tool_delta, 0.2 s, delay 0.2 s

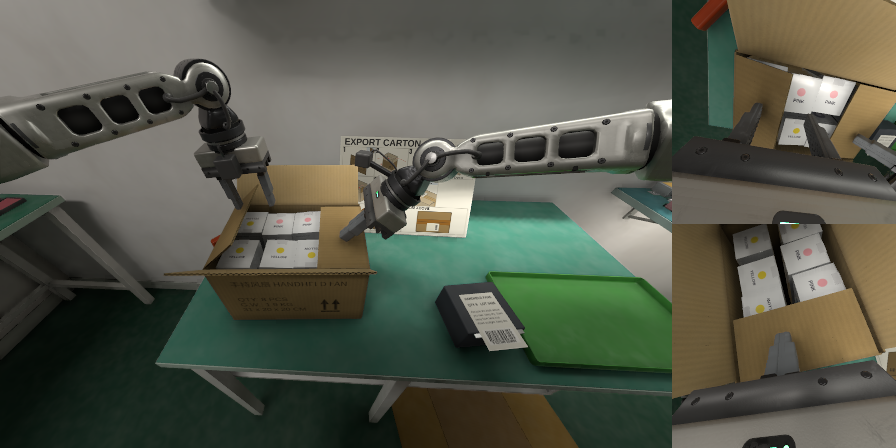R 22 319 324, -64 77 2, 3 0 100, 0. L -169 275 377, 12 99 0, 99 -12 1, 59. Base. Head 0 42. Camera 525, 0 67 74, 100 0 0

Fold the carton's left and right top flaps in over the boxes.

R496500500500500500503 L506558536513499500551 B500500500 E499500
